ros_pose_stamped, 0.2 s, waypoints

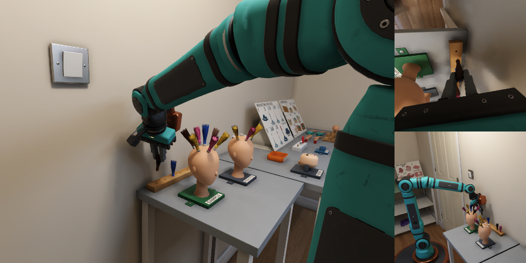R 641 65 121, 44 -20 -88, 66 74 16, 17. Camera -81 214 368, 91 -35 -21, -35 -94 5
pose: {position: {x: 0.6415, y: 0.0648, z: 0.1211}, orientation: {x: 0.363, y: 0.898, z: -0.011, w: 0.248}}
gripper: {position: 0.0174}

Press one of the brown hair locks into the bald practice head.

pose: {position: {x: 0.6425, y: 0.0554, z: 0.1642}, orientation: {x: 0.368, y: 0.902, z: -0.014, w: 0.226}}
gripper: {position: 0.0002}
